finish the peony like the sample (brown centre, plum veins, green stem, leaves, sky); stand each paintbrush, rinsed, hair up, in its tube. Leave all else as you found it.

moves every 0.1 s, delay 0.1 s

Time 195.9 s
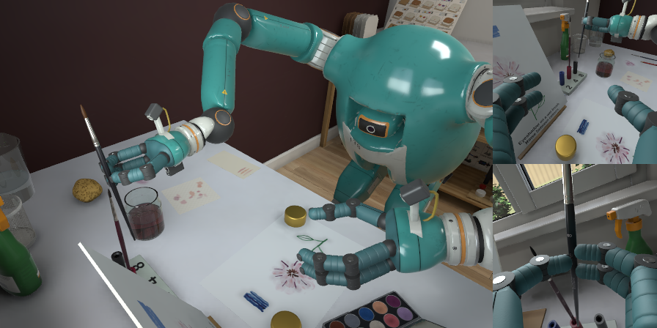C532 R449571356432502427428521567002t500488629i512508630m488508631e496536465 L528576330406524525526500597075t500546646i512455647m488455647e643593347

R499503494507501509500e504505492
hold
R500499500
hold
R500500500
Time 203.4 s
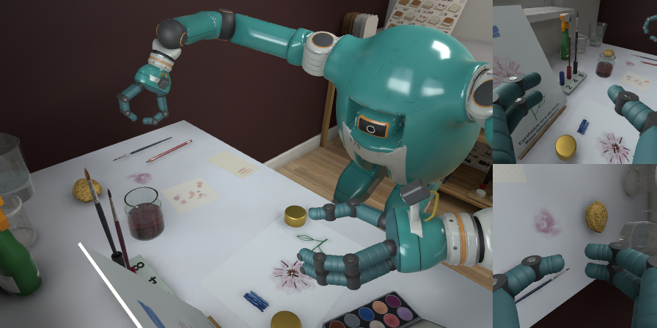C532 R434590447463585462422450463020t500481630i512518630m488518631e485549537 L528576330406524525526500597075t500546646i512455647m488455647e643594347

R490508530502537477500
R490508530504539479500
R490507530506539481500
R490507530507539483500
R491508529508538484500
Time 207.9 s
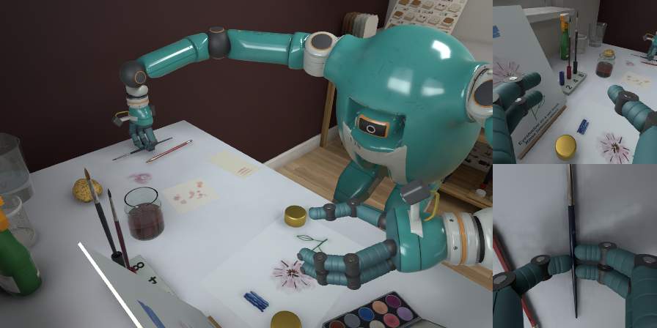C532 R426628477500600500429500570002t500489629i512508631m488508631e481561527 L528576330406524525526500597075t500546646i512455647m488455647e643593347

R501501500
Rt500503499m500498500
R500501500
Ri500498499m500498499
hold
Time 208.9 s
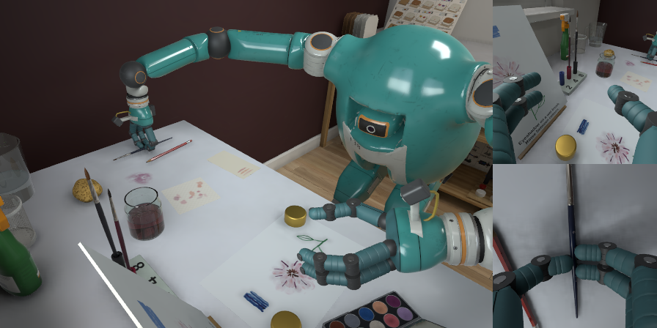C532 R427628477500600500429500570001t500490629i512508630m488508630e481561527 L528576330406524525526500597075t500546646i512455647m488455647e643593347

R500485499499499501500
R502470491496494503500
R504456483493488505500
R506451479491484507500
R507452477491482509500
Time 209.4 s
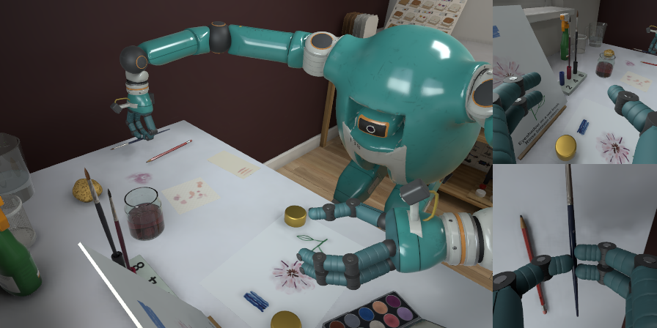C532 R427615473496600494423501564001t500490629i512508630m488508630e482556530 L528576330406524525526500597075t500546646i512455647m488455647e643593347

R508456472490478511500
R509461469488474514500
R510467467488471517500
R510473467489471518500e505491510
R510477467490471520500
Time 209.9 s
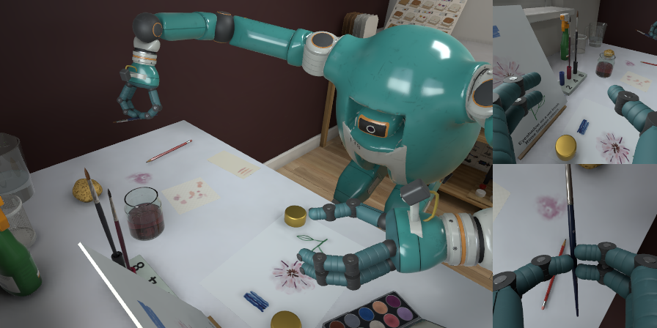C532 R431593458481594470404488526001t500490629i512508630m488508630e484550536 L528576330406524525526500597075t500546646i512455647m488455647e643593347

R510478466490472522500
R510479467492474524500
R509478467493475526500
R509480467495477527500
R510481467497479529500
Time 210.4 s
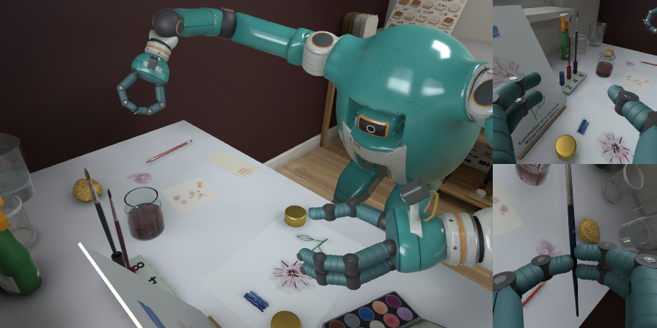C532 R436580439465575444416449483001t500490629i512508630m488508630e486548539 L528576330406524525526500597075t500546646i512455647m488455647e643593347

R510484467499480530500
R509487468501480530500
R508490469503481530500
R508492470504481531500
R508495470506481531500e495503485
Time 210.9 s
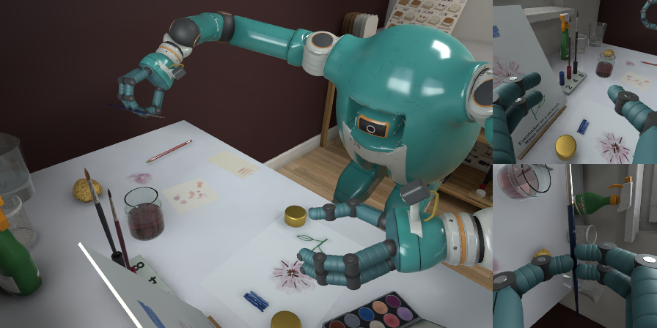C532 R440571421454553429466416459001t500490629i512508630m488508630e484551535 L528576330406524525526500597075t500546646i512455647m488455647e643593347

R508498471508482530500e495503484
R508499472509483530500
R507502472511484531500
R507502473511485532500
R507503473511487532500
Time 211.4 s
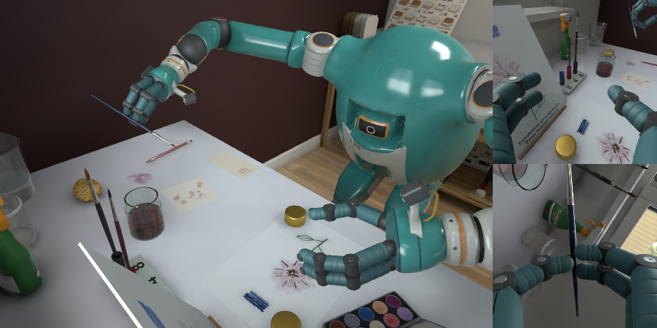C532 R444570405453539421531423444001t500490629i512508630m488508630e481554525 L528576330406524525526500597075t500546646i512455647m488455647e643594347

R506503473512488532500
R507503472512488532500
R507504473512489532500
R507504474511490531500
R506503479509492525500
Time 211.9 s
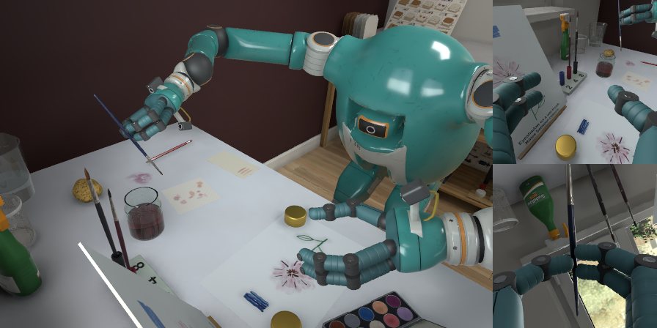C532 R447571390451529418577471444001t500490629i512508630m488508630e479557513 L528576330406524525526500597075t500546646i512455647m488455647e643594347

R504502486507495517500e500498487
R502501493504498509500e500497494
R500500498e501498498
hold
R500498500499500500500
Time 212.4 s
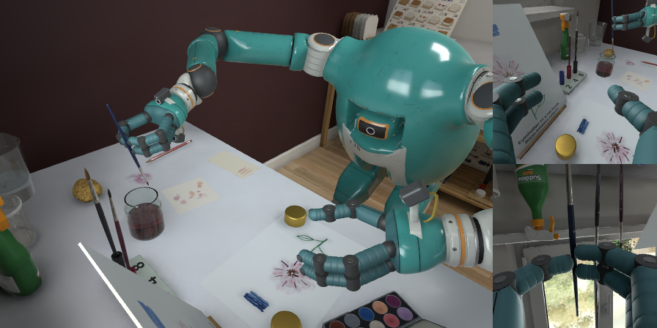C532 R449573383450525417586500449001t500490629i512508630m488508630e479557507 L528576330406524525526500597075t500546646i512455647m488455647e643594347

hold
R500499500
R500500501
R500508501
R500518500
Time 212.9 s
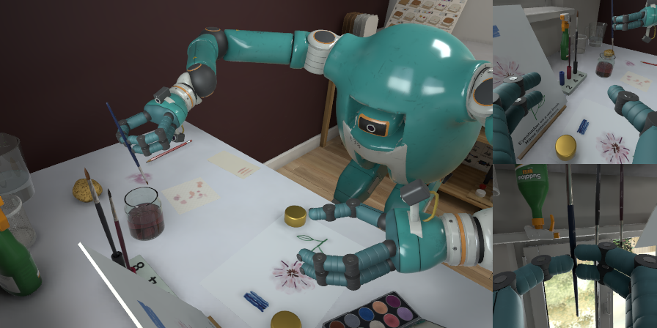C532 R449572384450524417586500449001t500490629i512508630m488508630e479557507 L528576330406524525526500597075t500546646i512455647m488455647e643593347

R500529500
R499536500
R499539500
R501537499
R503522495
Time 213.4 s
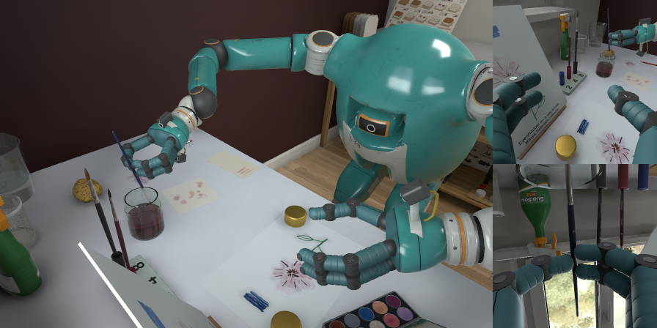C532 R449588384450524417586500449001t500490629i512508630m488508630e479567507 L528576330406524525526500597075t500546646i512455647m488455647e643593347

R503507493
R499500504e499496503
R495500513
R498499504
R504499490
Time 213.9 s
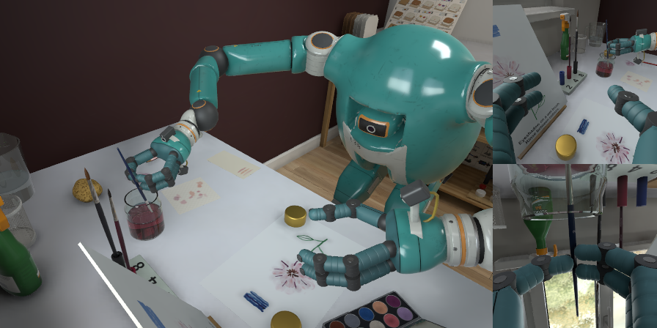C532 R448594385450524417586500449001t500490629i512508630m488508630e479570507 L528576330406524525526500597075t500546646i512455647m488455647e643594347

R502500496
R496501510
R498500504
R504500490
R502500496
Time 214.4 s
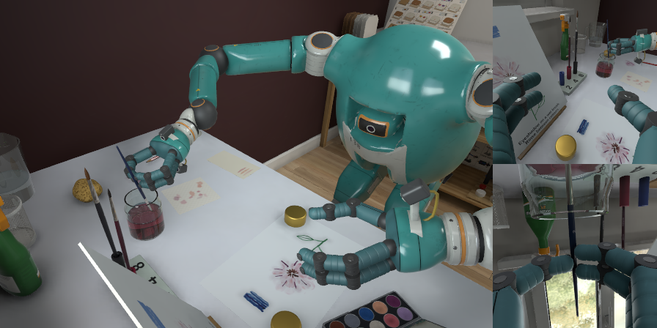C532 R448594385450524417586500449001t500490629i512508630m488508630e479570507 L528576331406524525526500597075t500546646i512455647m488455647e643593347

R496500510
R498499504
R504500490m500497499
R502500496
R496500509
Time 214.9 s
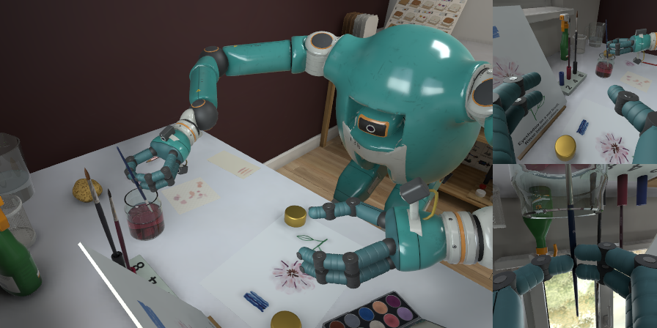C532 R449593383450524417586500449001t500490629i512508630m488508630e479571506 L528576330406524525526500597075t500546646i512455647m488455647e643593347

R498500504
R505500490
R502500496
R496500510
R498500504
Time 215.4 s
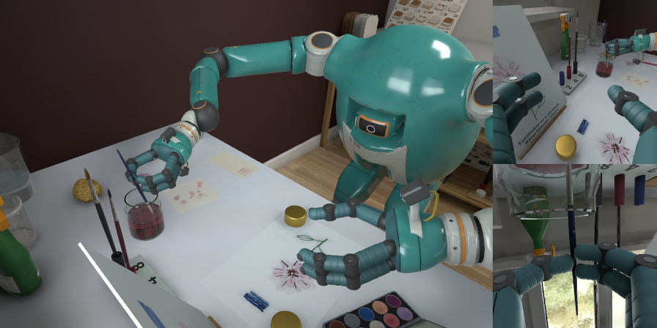C532 R449594383450524417586500449001t500490629i512508630m488507630e479571506 L528576330406524525526500597075t500546646i512455647m488455647e643593347

R504500490
R502501496
R496500510e499494510
R498499504
R504499490
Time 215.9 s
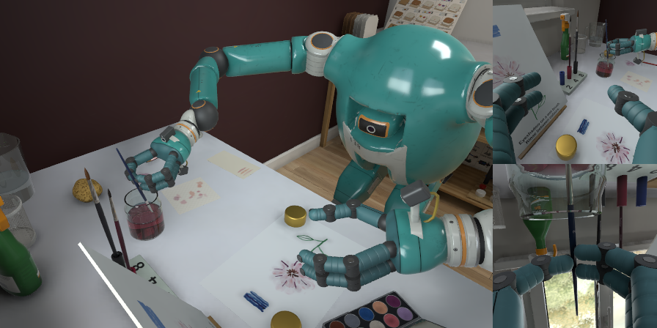C532 R449594384450524417586500449001t500490629i512508630m488507630e479570507 L528576330406524525526500597075t500546646i512455647m488455647e643594347

R502501496
R496501510
R498500505
R504500490
R502500496
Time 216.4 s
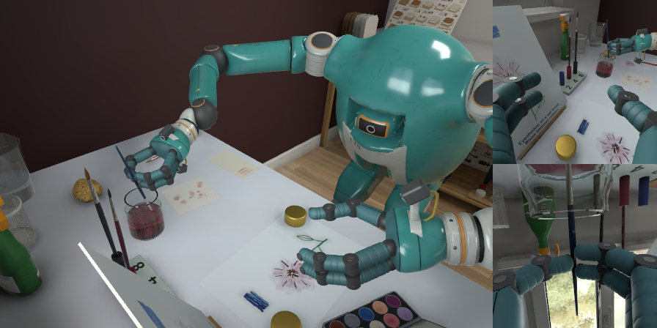C532 R449594385450524417586500449001t500490629i512508630m488507630e479570507 L528576331406524525526500597075t500546646i512455647m488455647e643593347

R496500509
R498500505
R504499490
R502500496
R496500510
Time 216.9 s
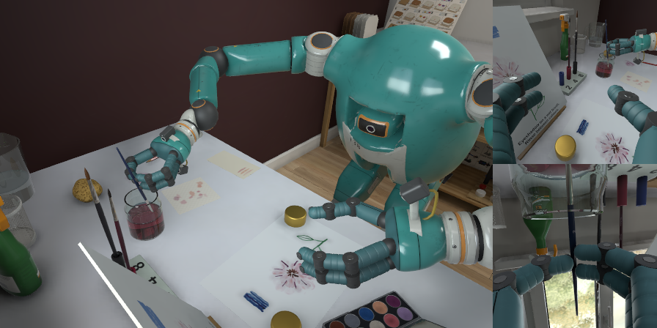C532 R449593383450524417586500449001t500490629i512508630m488507630e479571506 L528576331406524525526500597075t500546646i512455647m488455647e643594347

R498500505
R504499490
R502500495
R495497510
R495480512
